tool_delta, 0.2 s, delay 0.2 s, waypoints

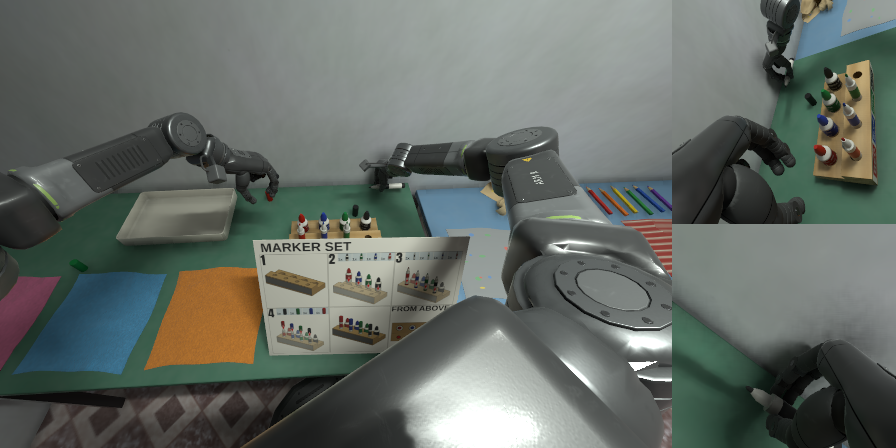R 157 640 669, 0 100 1, -10 -1 100, 14, tips 15 32 124, 24 61 125, 6 60 125, -11 43 56, -22 42 51. L -181 454 443, 0 100 -1, -79 0 -62, 30, tips 15 -24 124, 24 -70 126, 7 -69 126, -10 -40 66, -21 -39 59. Base. Head -30 52. Camera 678, 0 79 61, 100 0 0

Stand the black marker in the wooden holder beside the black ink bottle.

R501490460500500500487t501514495i499494498m500493497r500500500l500500500 L499500501501499499501t500500500r500500500l500500500 B500499500 E503500
